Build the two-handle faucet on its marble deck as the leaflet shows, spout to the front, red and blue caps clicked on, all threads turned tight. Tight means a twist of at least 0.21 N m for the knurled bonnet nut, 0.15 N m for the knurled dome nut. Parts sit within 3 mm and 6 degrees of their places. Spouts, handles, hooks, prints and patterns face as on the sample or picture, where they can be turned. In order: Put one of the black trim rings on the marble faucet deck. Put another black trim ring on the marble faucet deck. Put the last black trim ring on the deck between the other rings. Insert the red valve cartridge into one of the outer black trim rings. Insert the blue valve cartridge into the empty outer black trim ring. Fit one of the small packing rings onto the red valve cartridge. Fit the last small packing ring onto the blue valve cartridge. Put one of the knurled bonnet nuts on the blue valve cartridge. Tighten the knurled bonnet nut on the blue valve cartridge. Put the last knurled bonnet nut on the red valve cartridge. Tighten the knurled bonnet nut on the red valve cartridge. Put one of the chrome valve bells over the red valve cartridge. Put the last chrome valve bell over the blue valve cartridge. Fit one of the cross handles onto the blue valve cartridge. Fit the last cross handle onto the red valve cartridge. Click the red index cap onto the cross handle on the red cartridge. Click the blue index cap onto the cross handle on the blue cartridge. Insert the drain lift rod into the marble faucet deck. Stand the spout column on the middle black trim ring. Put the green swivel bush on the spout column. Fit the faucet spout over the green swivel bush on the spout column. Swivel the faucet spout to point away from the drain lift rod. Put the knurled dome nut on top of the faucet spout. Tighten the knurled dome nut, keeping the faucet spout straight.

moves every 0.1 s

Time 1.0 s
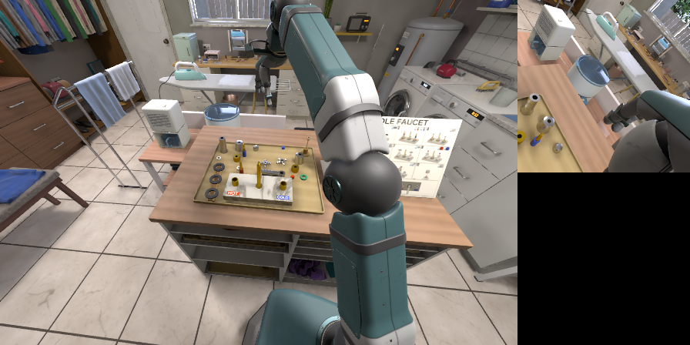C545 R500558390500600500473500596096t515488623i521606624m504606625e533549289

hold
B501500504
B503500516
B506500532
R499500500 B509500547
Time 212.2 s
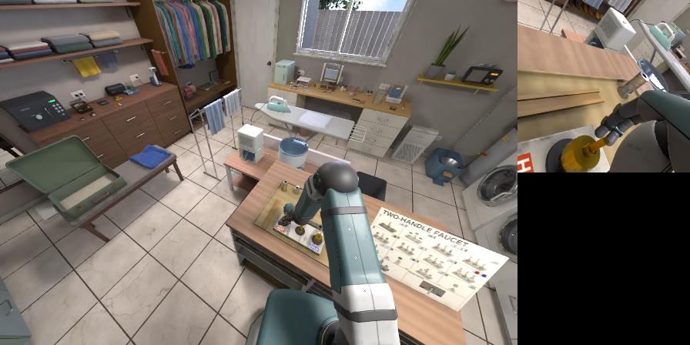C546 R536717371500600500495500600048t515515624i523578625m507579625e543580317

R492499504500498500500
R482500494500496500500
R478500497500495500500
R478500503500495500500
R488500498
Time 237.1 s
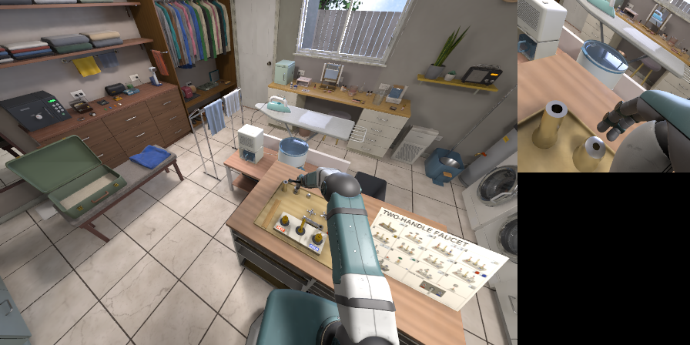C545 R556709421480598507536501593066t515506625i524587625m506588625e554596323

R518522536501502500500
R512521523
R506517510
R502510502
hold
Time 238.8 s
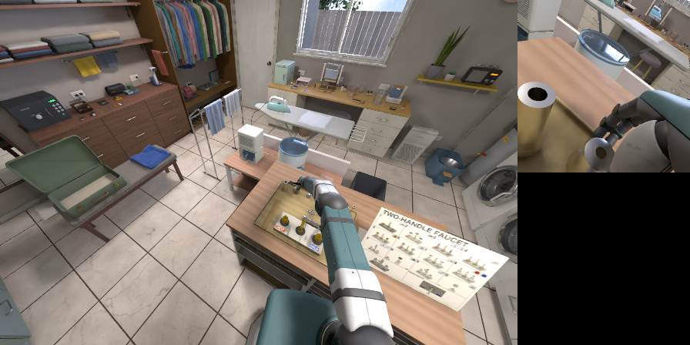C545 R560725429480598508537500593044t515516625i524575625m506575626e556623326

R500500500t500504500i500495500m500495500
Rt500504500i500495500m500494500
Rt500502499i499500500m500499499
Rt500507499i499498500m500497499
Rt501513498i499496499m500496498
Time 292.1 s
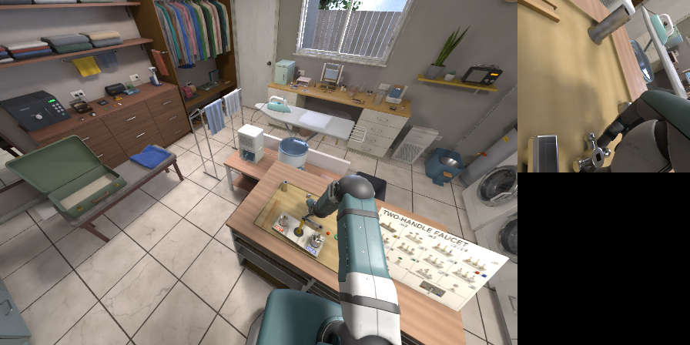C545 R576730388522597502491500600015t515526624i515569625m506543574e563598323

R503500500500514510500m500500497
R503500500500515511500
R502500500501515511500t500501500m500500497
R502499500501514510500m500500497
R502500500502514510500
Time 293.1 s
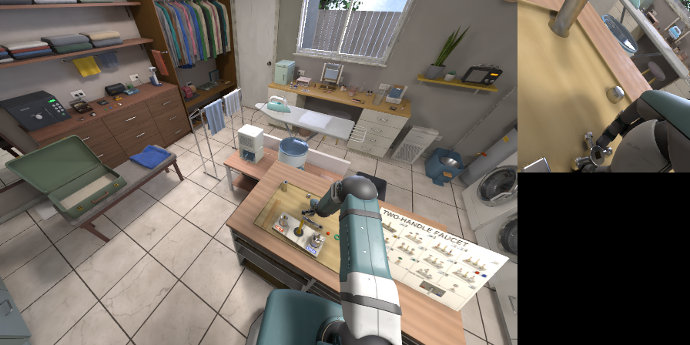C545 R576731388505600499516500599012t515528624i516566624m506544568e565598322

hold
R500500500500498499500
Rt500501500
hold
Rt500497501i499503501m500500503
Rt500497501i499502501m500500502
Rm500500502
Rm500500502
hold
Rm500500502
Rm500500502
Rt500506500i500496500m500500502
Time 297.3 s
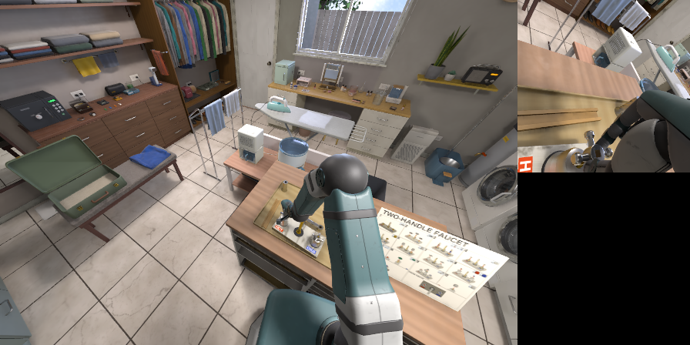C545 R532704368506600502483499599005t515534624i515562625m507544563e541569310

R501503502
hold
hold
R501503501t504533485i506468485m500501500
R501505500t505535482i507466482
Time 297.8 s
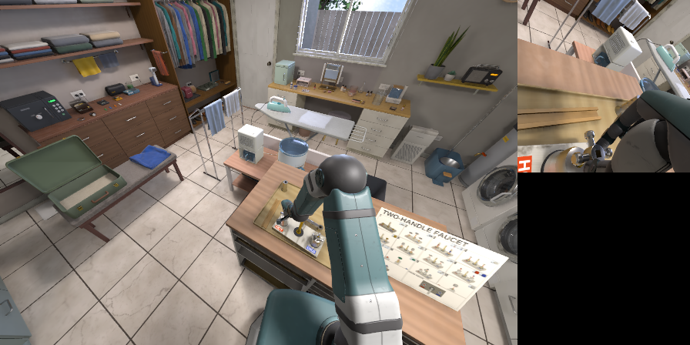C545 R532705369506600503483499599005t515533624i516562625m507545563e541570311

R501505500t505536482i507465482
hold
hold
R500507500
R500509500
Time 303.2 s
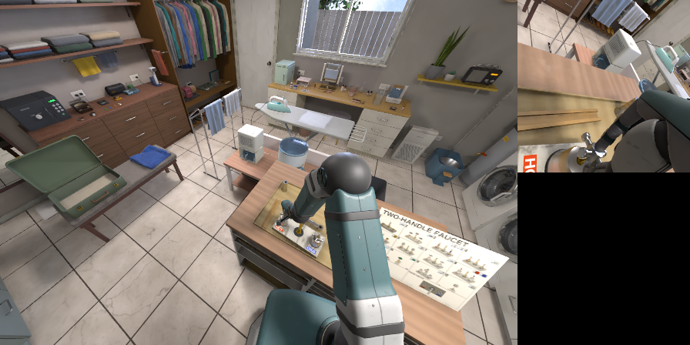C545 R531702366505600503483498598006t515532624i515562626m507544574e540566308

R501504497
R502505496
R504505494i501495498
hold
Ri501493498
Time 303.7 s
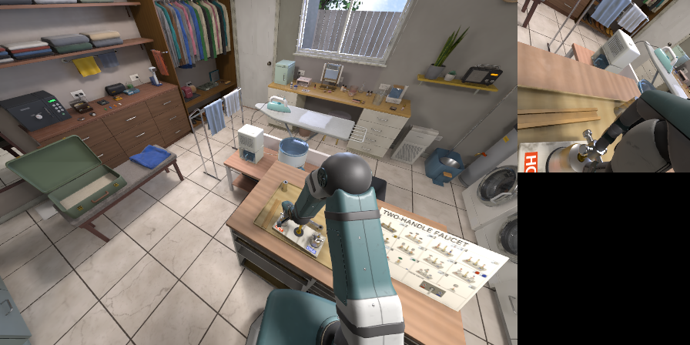C545 R532702365505600504483497598007t515532624i515564625m507544574e541566308

hold
Ri501492499
R502504496
R502505494i501492498
R501506493i501492498
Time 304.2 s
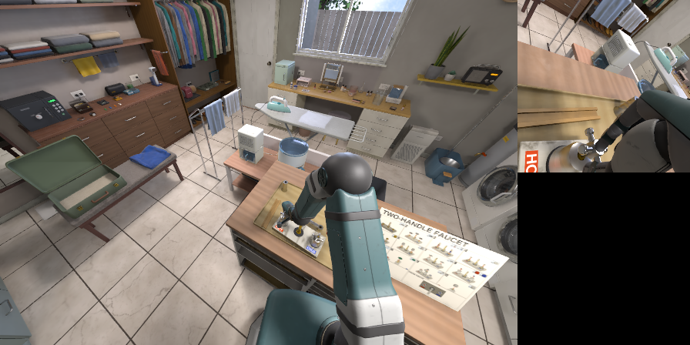C545 R532702364505600504483497598007t515532624i515563626m507544574e541566308

R501505494i501491498
Ri501491498
hold
R500505497i501491497
hold
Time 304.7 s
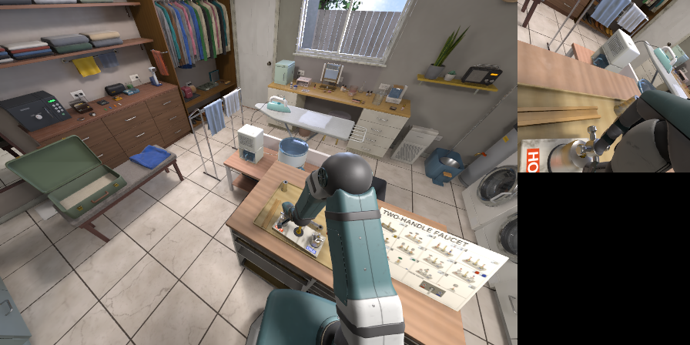C545 R532703364505600504483497598006t515532624i515562626m507544574e541566308

Ri501491497
hold
hold
R498506496i501491497
R497508496
R497510496
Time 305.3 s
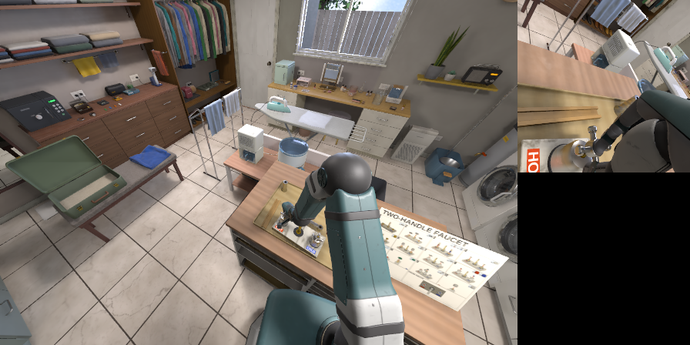C545 R532703364505600504483497598006t515532624i515561625m507544574e540567309

R497512497i501492498
hold
hold
R498511495i500495499
Ri500496500
Ri500497500
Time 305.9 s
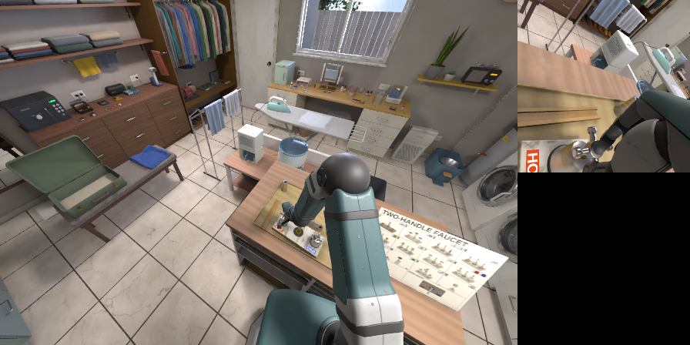C545 R532703364505600505483496598004t515532624i516558624m507544574e540567310

R498513498i500497500
R498515500i500498500
hold
Ri499502501
Ri499504501
Ri499506502
Ri499507502
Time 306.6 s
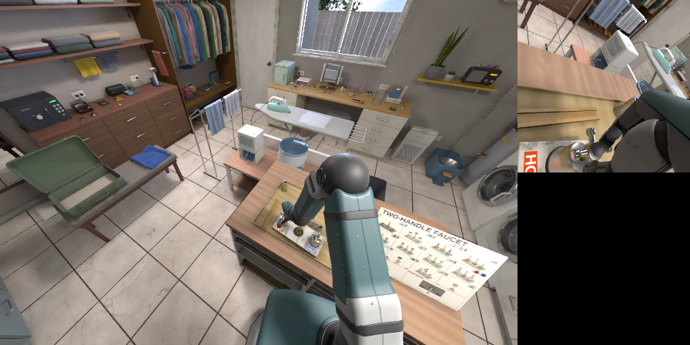C545 R532703366505600505483496598003t515532624i516555624m506544574e540568310

R498513497i499508502
R498511498i499509502
R498509499
R498508500i498510503
Ri498510503
Ri498511503
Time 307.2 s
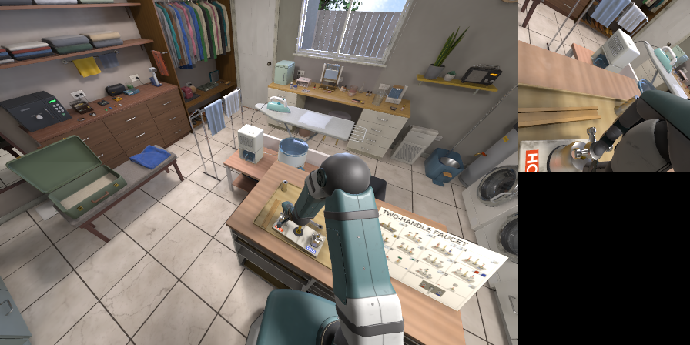C545 R532703365505600504483497598003t515532624i516557624m507544574e540567310

R498508500i498512503
Ri498513503
Ri498514503
R498507501t500505500i499509502
R498504501i499505501
R499500501t500505500i499503501
R499496503t500505500
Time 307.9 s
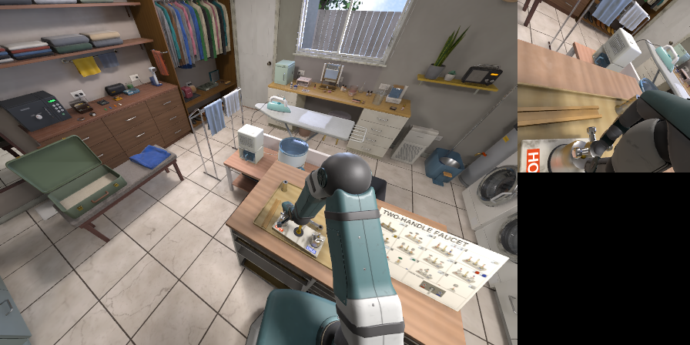C545 R532703364506600502483498598000t515537624i516559625m507544574e541567309

R499494506t500505500
R499495508t500505500
R499497509t500501500i500499500
R499498506t501507497i502491497m500500499
Rt500502500i501495500m499500500
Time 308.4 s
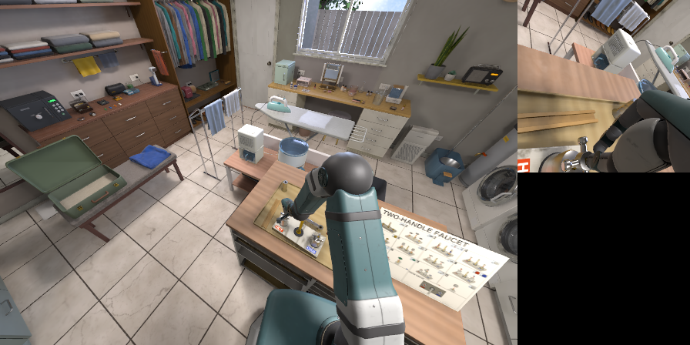C545 R532701368505600502483499598000t516543623i516556624m506544574e541566308

hold
Ri500498501
Ri500495500
Ri500494500m501500500
R500501500t501512495i502488495m501500498
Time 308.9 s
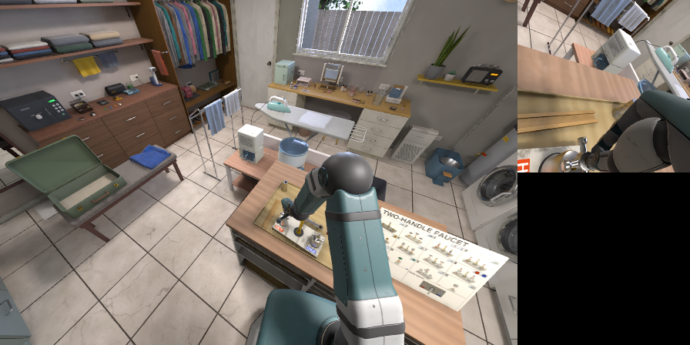C545 R532701368505600502483499598000t515542625i516554626m506544574e541566308

R500504500t501516494i503484494m501500497
R500506500t500507498i501494498m500500497
R500507500t500504499i500497499m500500497
R500509500m500500497
R500512500t501505498m500500497
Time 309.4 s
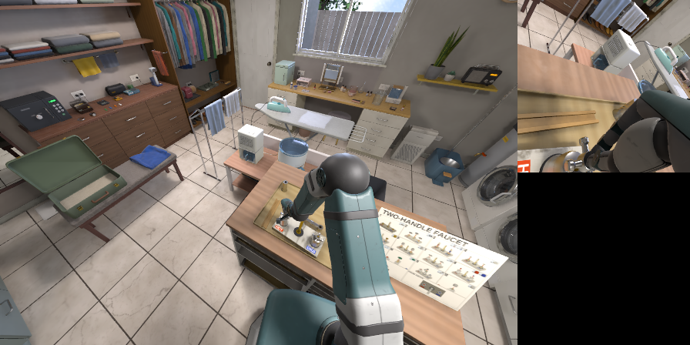C545 R531703369505600503483497598000t515542625i516553626m507544569e540568310

R501513499t501504498i501497499
R502513499t502514494i503487494
Rt503524489i505477489m500500499
R502512498t503528486i505472485m500500497
Rt503527487
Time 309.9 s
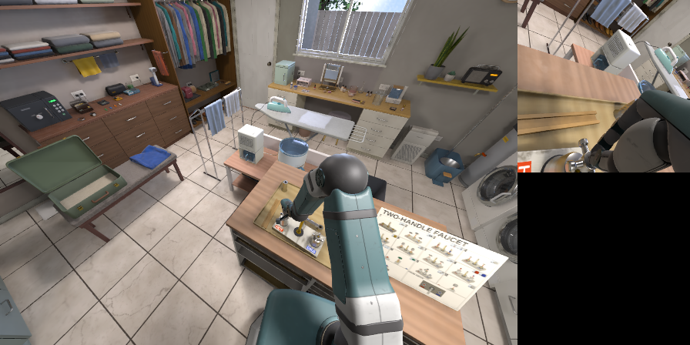C545 R531703369505600504483497598000t514545623i516553625m507544566e540568311

Rm500500497
R503513498m500501498
R504516498m500501498
R504518498
R505520498
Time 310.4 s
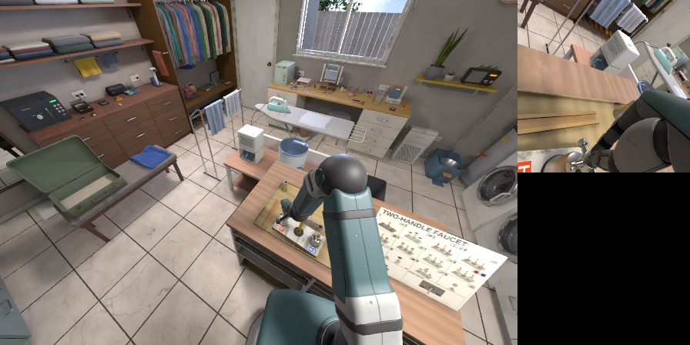C545 R531703370505600504483497598000t514546623i517553626m507545563e540569312

R505520498m500500499
hold
hold
R507520497498501500500
R509520497
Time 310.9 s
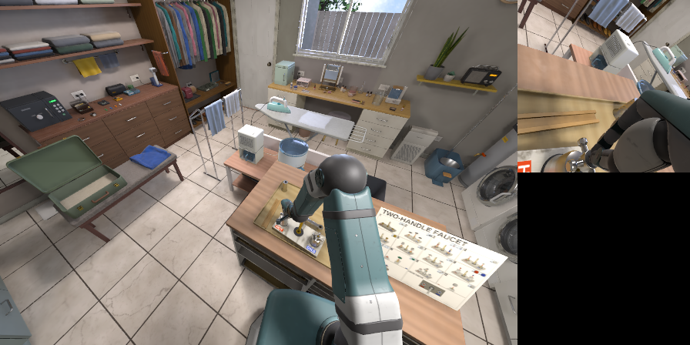C545 R532704370505600505484496599000t514546623i517554626m507545563e541569312

hold
R507516497
hold
R506515496
hold
R504511498
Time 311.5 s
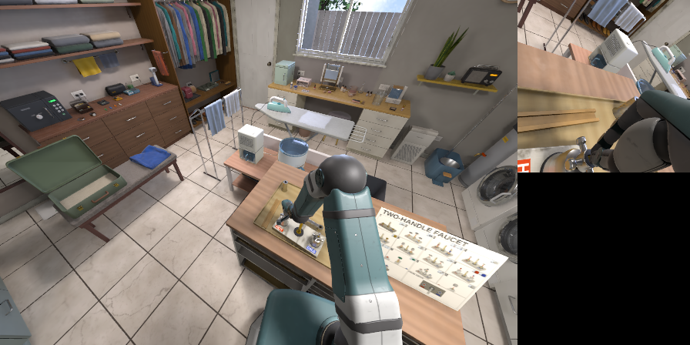C545 R532705369505600505484496599000t514547623i517554626m507545563e541570312

R502508499
R501503500
R500500500498499499500
R501499500
R501499500
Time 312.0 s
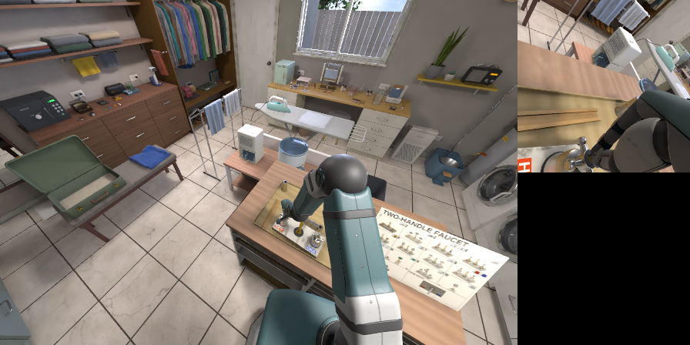C545 R532704369505600502483498599000t513546623i517553626m507545563e541569310

hold
hold
Ri505472486
Rt505516492i504480490m500500502
Rt503500499i501494497m500499504
Rt502489501i499505500m500499509
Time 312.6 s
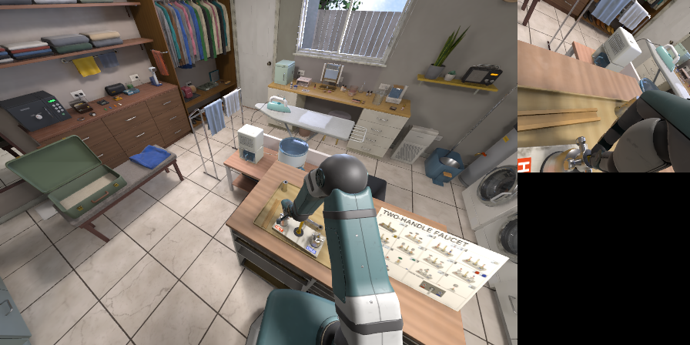C545 R532704369505600502483499599000t514543623i516553625m507544565e541569310

Rt501489501i499508501m500499506
Rt501491501
Rm500500502
Ri500501500m500500502
R500501500m500500502
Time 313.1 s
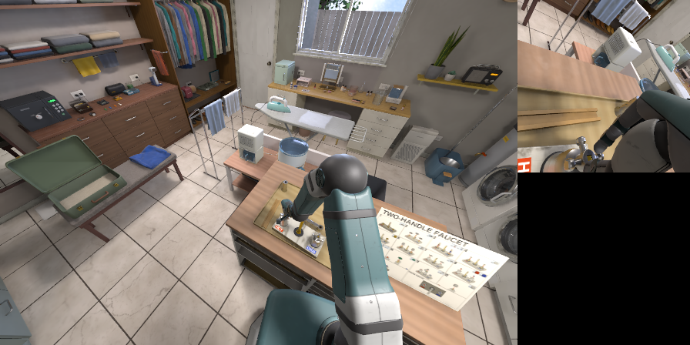C545 R532704369505600502483499599004t515533624i516560626m507544572e541569310

R499504500m500500502
R498507499
R499510499m500500502
R500513499t501501500
R500515498
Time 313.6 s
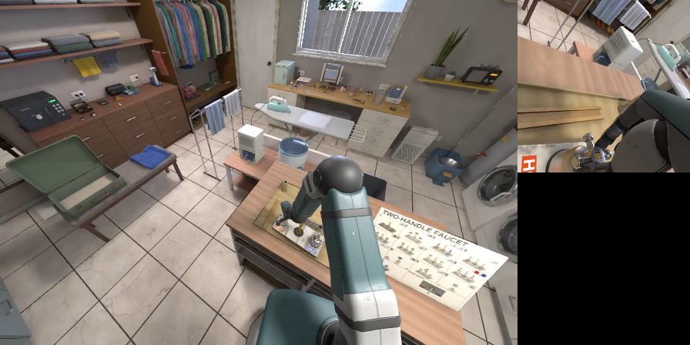C545 R531709368505600502483499599008t514531625i515564627m507544574e540572312

R500512498t501504500i500496499
R500506499t501505500i500495499
R500503499t501506499
Ri501494498
Rt501507498i501493498
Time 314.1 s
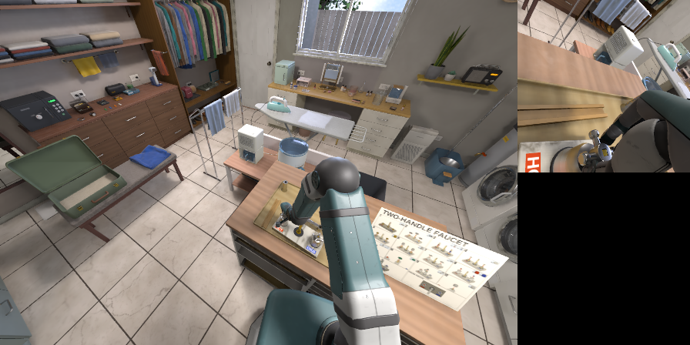C545 R531710368505600503483498599007t515531625i515563626m507544575e540574314

Rt501501499i500498498
R500502499t501498498i500503498
R500501499t501497498
Rt501496499i500503499
R500499500t500496500i500503500
R500495502
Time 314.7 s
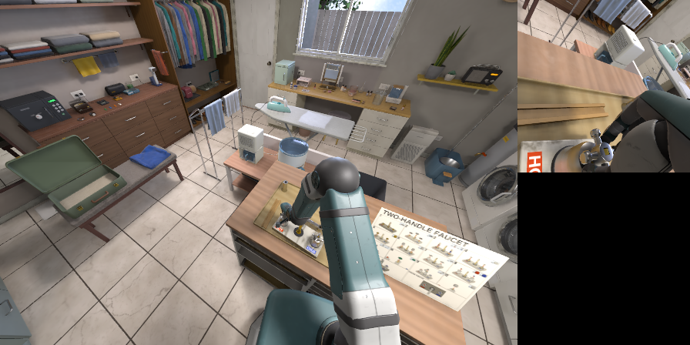C545 R531711368505600502483499599013t516527623i515567624m507544575e540574314

R500492503t500498501i500502501
R500490502t500499501
R500490500i500501501
hold
hold
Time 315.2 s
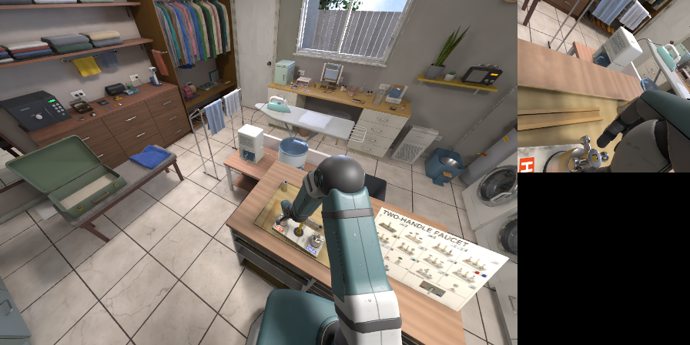C545 R531706369505600502483498599016t515525624i515569625m507544575e540571312

hold
hold
Rt500506500i500496500
hold
Ri500496500
Ri500496500
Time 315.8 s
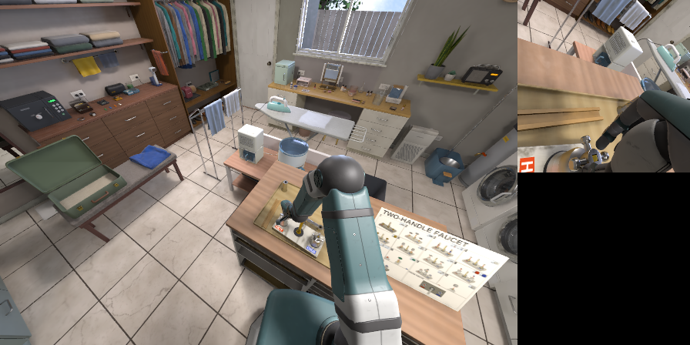C545 R531706369505600502483499599010t515530625i515566625m507544575e540571312

Rt500499499i500496500
Ri500496500
Rt500502500i500499500
Rt501518496i502485495m500500498
Rt503532488i505471487m500500497
Rt505540479i508462478m500500497
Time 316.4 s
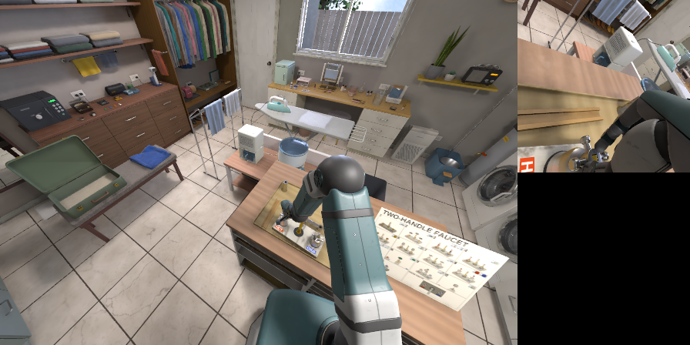C545 R531706369505600502483498599005t516532624i516560625m507544573e540571312

R500500500t504539480i507464479m500500497
Ri506468481m500500497
Ri507467480m500500497
R500503501t504534481m500500497
R500504500m500500497
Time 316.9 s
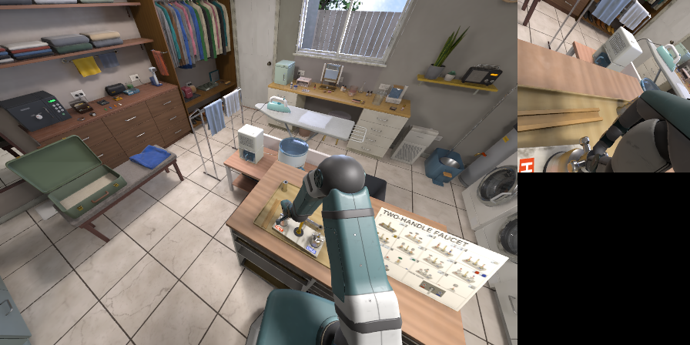C545 R531706369505600502483499599000t516538623i516556624m507544568e540570312

hold
Rm500500497
hold
Rm500500497
hold
R501507500
R501510500m500501499
R501513499
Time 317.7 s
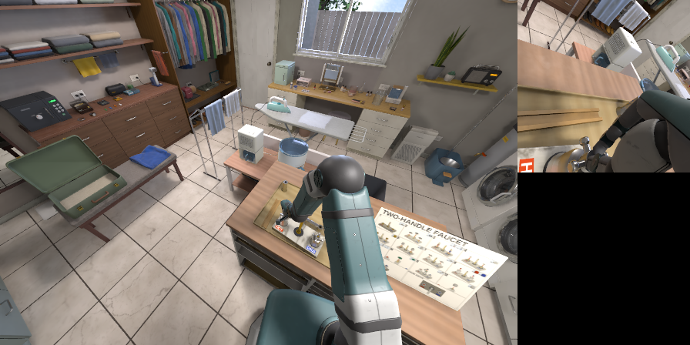C545 R531706370505600503483498599000t516538623i516556624m507544563e540571312

R501517499
R501520498
R501520498
hold
R501517498
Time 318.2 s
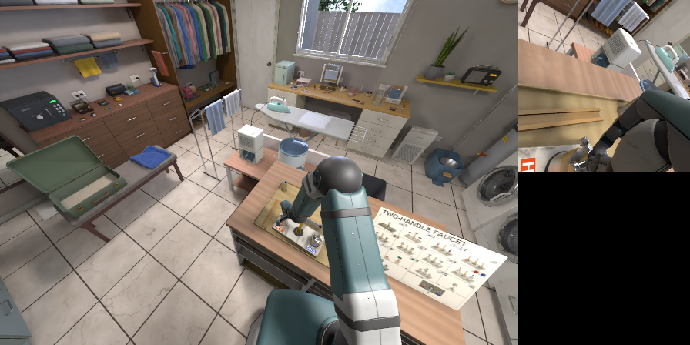C545 R531707370505600504483497598000t515538622i516556624m507545563e540572314

hold
hold
R501511499
R500506500498500500500
R501504500498504503500
R501504500499509506500
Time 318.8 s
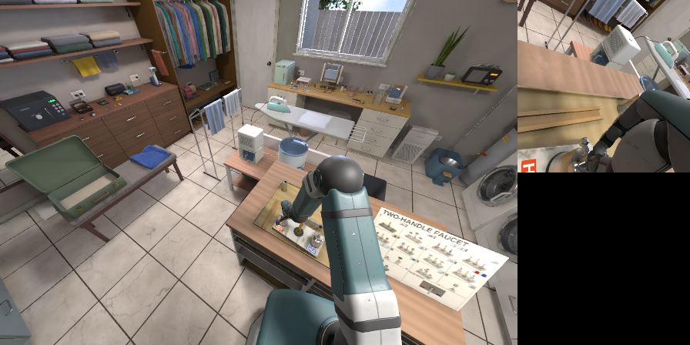C545 R531707369502600502487498599000t515538623i516556624m507545563e540571312

R502504500499511508500
R502504500499510507500
R501504500499506504500
hold
hold
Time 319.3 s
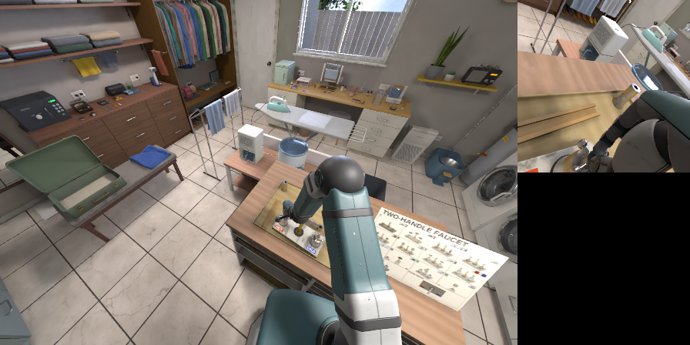C545 R531707369494600502499498600000t513539622i516556624m507545563e541572313

R501505499499505504500
R502505499500510507500
R502505499500511508500
R501505499500510507500
R501505499499506505500
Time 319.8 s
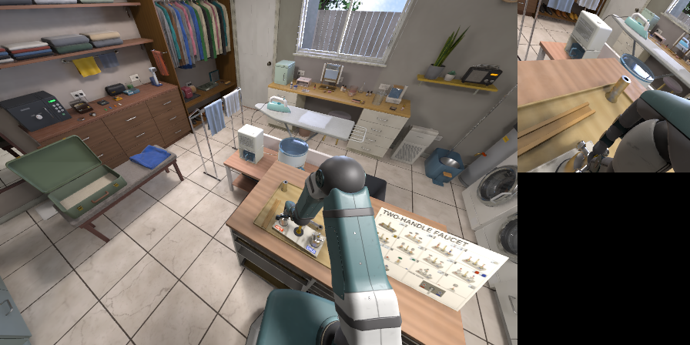C545 R531707369483598505514498599000t512539622i516556624m507545563e542572313

hold
hold
R500505499500504503500
R501505498501508506500
R501505498501509507500
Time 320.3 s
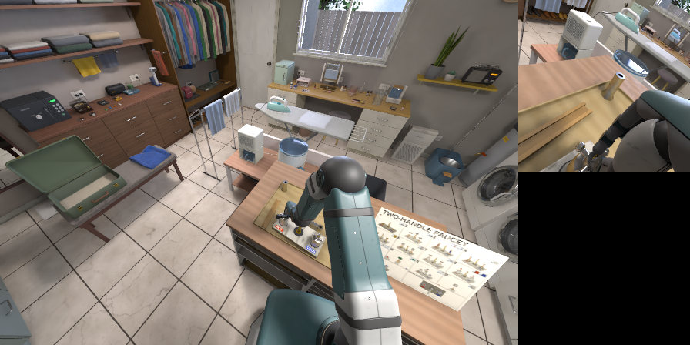C545 R532707369477597508522497597000t511539622i517556624m507545563e542573313

R501505498501508506500
R501505498500505504500
R500505499
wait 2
R500503499t509528485i506471483m500500501
R499501500t506511495i502487493m500498503
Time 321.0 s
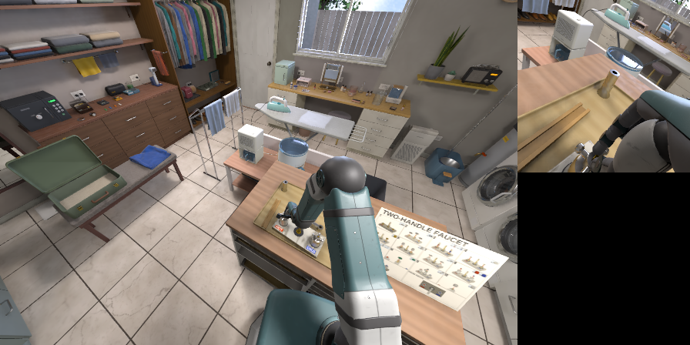C545 R532707369473596510528498596000t510539622i517556624m507545563e542573313

R499500500t505490501i499508500m499498508
Rt505482503i499516502m499499509
R500496500t504480503i498518502
R500492500t502484502i499512501m500501504
Rt500494501i499503500
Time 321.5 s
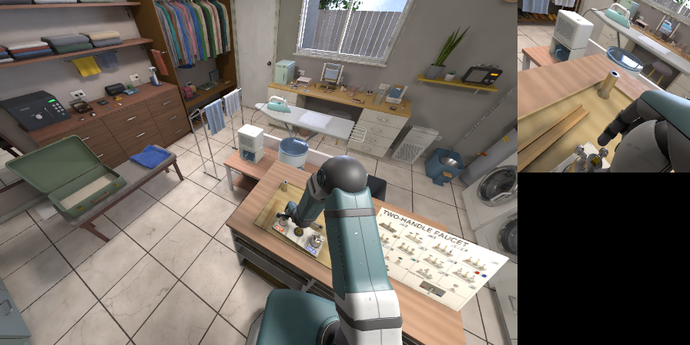C545 R532705369473596509528499596023t516521624i515573625m506543573e543571312

Rt499500500i500499500
R500500500m500500501
R500500500
R500499499t500499500i500502500
R500493499
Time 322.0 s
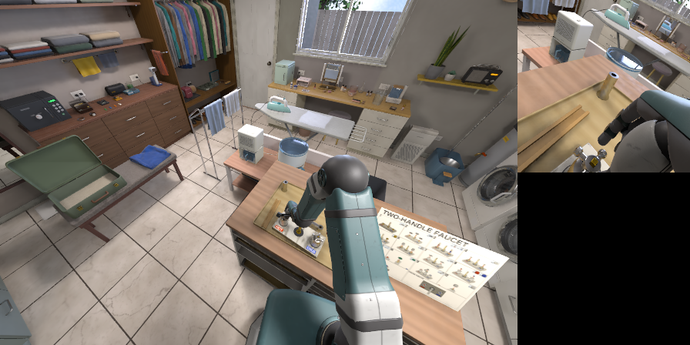C545 R531704368473596509528499596023t515520624i515573625m506544574e542571312

R501484500
R505472499500500499500
R512464498499500498500
R524465495499503498500
R536472492499505498500
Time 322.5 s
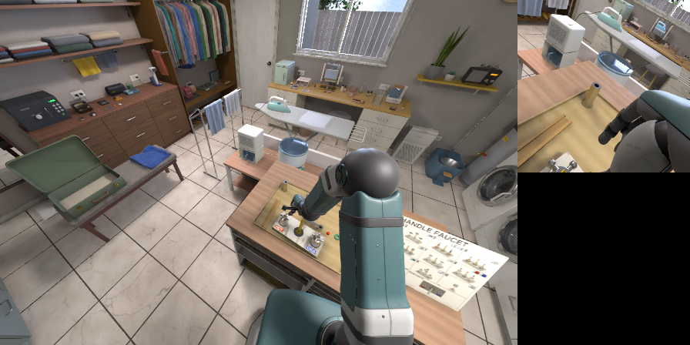C545 R539688367476597510531498595025t515519624i515575625m506544574e546559302

R544486491499506497500
R548499490498507497500
R549509490498508497500
R548515490498508497500
R547520490498507497500
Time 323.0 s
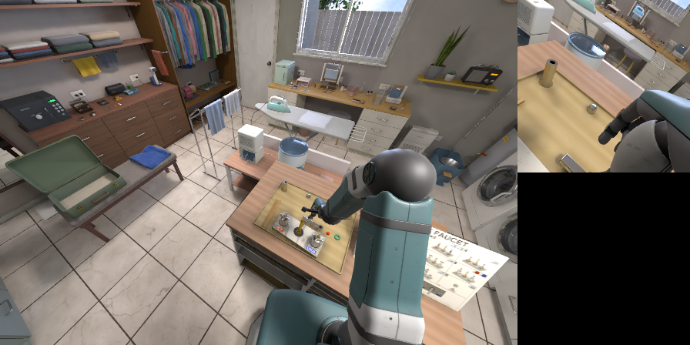C545 R564691362482598509544500590025t515519624i515575625m506544574e557557299

R546524490499507497500
R544528491499506497500
R542531492498506497500
R539534492498505497500
R535536492498504497500
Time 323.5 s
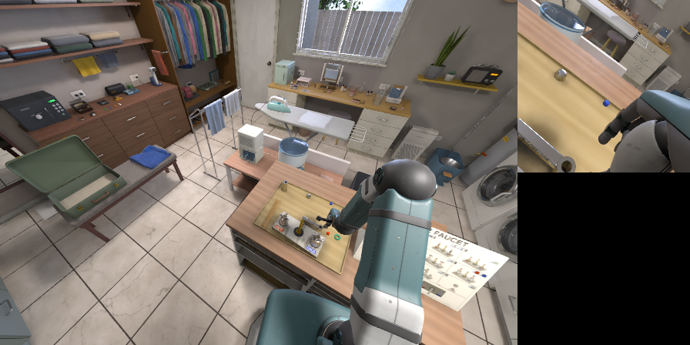C545 R586708357488599508553500585025t515519624i515575625m506544574e571569306

R528538493499504498500
R521538495500503499500
R512531497500502499500
R505520498
R502509499
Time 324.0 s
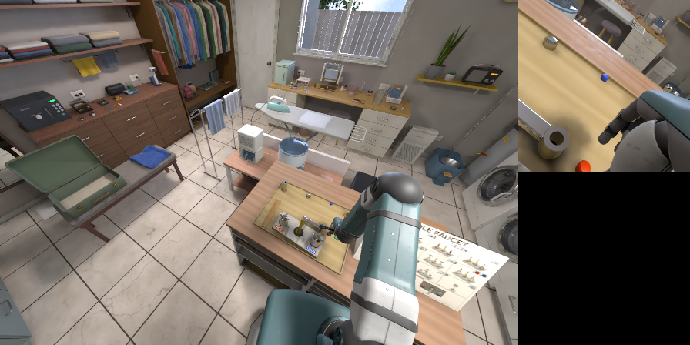C545 R594724356490599507556500583025t515519624i515575625m506544574e580585312

R501502500
hold
hold
R500504499499498499500t500506500i500495500
R500509499498496498500
R499513499498494496500i500495500
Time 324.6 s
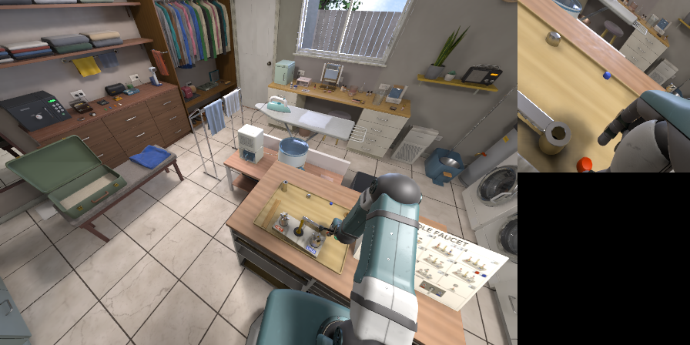C545 R594726355491599506554500584019t515523625i515571626m506544574e580587313

R499515500498493496500t500505500i500495500
R499512500498494497500t500504500i500495500
R499507500498496498500t500504500i500495500
R500503500t500504500i500494500
R500501500t500504500i500494500
